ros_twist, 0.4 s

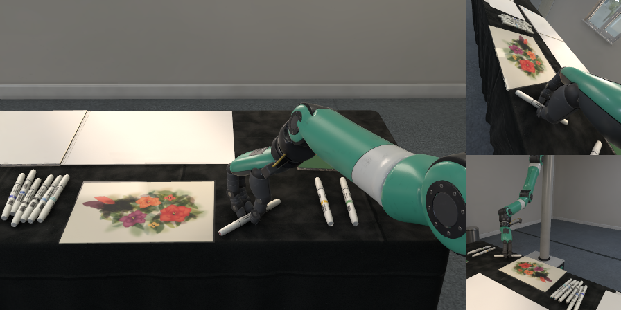R 737 304 761, 0 0 -100, 73 69 0, 9, tips 22 42 154, 30 72 155, 6 71 155. Camera -99 350 1388, 86 -1 -51, -1 -100 0

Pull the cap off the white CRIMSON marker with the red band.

twist: {linear: {x: -0.001, y: -0.001, z: 0.073}, angular: {x: -0.02, y: 0.01, z: -0.02}}
gripper: {position: 0.016}
thumb: {thumb_x: 0.000, thumb_y: -0.015, thumb_z: -0.001}
index: {index_x: 0.000, index_y: 0.016, index_z: 0.001}
middle: {middle_x: 0.000, middle_y: 0.013, middle_z: 0.001}
